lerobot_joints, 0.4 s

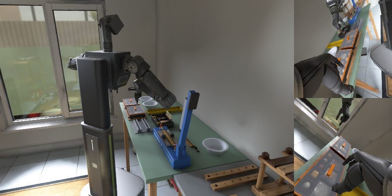R joints 14 44 -61 145 13 -77 34, 297 -66 137, 0 0 -100, 75 67 0, 39, tips 13 4 104, 13 75 106, 5 36 62, -8 33 55, -18 33 50. L joints 52 76 -77 108 111 -51 -70, 402 265 141, 0 0 -100, -9 100 0, 37, tips 13 -5 105, 13 -73 106, 5 -36 62, -8 -34 55, -18 -33 50. Torso joints 816. Base. Camera -903 -905 652, 81 50 -32, 52 -86 -2
{"right_j1.pos": 14.0, "right_j2.pos": 44.0, "right_j3.pos": -60.6, "right_j4.pos": 144.9, "right_j5.pos": 13.3, "right_j6.pos": -77.1, "right_j7.pos": 34.0, "right_grip.pos": 48, "right_thumb_x.pos": 12.6, "right_thumb_y.pos": 4.1, "right_thumb_z.pos": 104.4, "right_index_x.pos": 12.9, "right_index_y.pos": 74.5, "right_index_z.pos": 105.6, "right_middle_x.pos": 5.4, "right_middle_y.pos": 36.4, "right_middle_z.pos": 62.0, "right_ring_x.pos": -8.3, "right_ring_y.pos": 33.5, "right_ring_z.pos": 55.5, "right_little_x.pos": -17.8, "right_little_y.pos": 32.6, "right_little_z.pos": 49.6, "left_j1.pos": 52.4, "left_j2.pos": 76.2, "left_j3.pos": -77.2, "left_j4.pos": 108.5, "left_j5.pos": 111.1, "left_j6.pos": -50.6, "left_j7.pos": -70.3, "left_grip.pos": 46, "left_thumb_x.pos": 12.8, "left_thumb_y.pos": -4.9, "left_thumb_z.pos": 104.5, "left_index_x.pos": 12.7, "left_index_y.pos": -73.1, "left_index_z.pos": 105.7, "left_middle_x.pos": 5.4, "left_middle_y.pos": -36.3, "left_middle_z.pos": 62.2, "left_ring_x.pos": -8.4, "left_ring_y.pos": -33.8, "left_ring_z.pos": 55.3, "left_little_x.pos": -17.9, "left_little_y.pos": -32.9, "left_little_z.pos": 50.2, "t1.pos": 816.4, "forward.pos": 0.0, "left.pos": 0.0, "turn_left.pos": 0.0}

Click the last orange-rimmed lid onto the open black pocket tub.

{"right_j1.pos": 21.9, "right_j2.pos": 59.5, "right_j3.pos": -49.9, "right_j4.pos": 141.5, "right_j5.pos": 37.1, "right_j6.pos": -64.5, "right_j7.pos": 27.3, "right_grip.pos": 48, "right_thumb_x.pos": 12.5, "right_thumb_y.pos": 3.9, "right_thumb_z.pos": 104.4, "right_index_x.pos": 12.9, "right_index_y.pos": 74.7, "right_index_z.pos": 105.5, "right_middle_x.pos": 5.4, "right_middle_y.pos": 36.4, "right_middle_z.pos": 62.1, "right_ring_x.pos": -8.3, "right_ring_y.pos": 33.4, "right_ring_z.pos": 55.5, "right_little_x.pos": -17.5, "right_little_y.pos": 32.7, "right_little_z.pos": 49.7, "left_j1.pos": 52.3, "left_j2.pos": 76.2, "left_j3.pos": -77.3, "left_j4.pos": 108.4, "left_j5.pos": 111.1, "left_j6.pos": -50.5, "left_j7.pos": -70.4, "left_grip.pos": 46, "left_thumb_x.pos": 12.8, "left_thumb_y.pos": -4.7, "left_thumb_z.pos": 104.5, "left_index_x.pos": 12.8, "left_index_y.pos": -73.3, "left_index_z.pos": 105.7, "left_middle_x.pos": 5.4, "left_middle_y.pos": -36.3, "left_middle_z.pos": 62.3, "left_ring_x.pos": -8.5, "left_ring_y.pos": -33.7, "left_ring_z.pos": 55.7, "left_little_x.pos": -17.7, "left_little_y.pos": -32.9, "left_little_z.pos": 50.4, "t1.pos": 817.0, "forward.pos": 0.2, "left.pos": 0.0, "turn_left.pos": 0.0}
